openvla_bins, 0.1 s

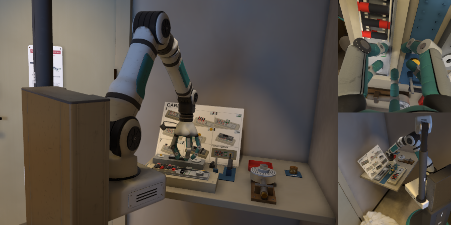R 66 184 1341, -4 99 12, 88 -2 48, 50, tips 0 -33 147, 31 -10 146, 19 27 147, -19 27 146, -31 -10 147. Base. Camera 528, 5 -98 -19

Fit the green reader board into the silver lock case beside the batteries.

131 127 135 132 90 124 82 128 128 128 128 128 128 128 128 128 128 128 128 128 128 128 128 128 128
